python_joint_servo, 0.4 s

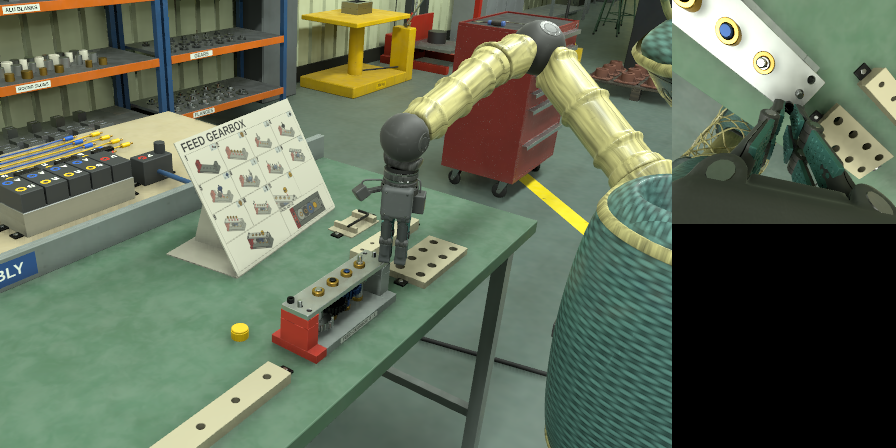R joints 124 27 75 123 -63 -76 64, 518 45 931, 1 0 -100, 41 -91 0, 11. Torso joints 454. Base. Camera -39 1022 1527, 52 -73 -44, -80 -60 4
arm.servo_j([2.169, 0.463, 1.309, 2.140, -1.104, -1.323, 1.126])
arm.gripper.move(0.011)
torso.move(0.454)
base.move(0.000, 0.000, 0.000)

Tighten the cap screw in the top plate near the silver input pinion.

arm.servo_j([2.202, 0.442, 1.273, 2.136, -1.085, -1.296, 1.290])
arm.gripper.move(0.000)
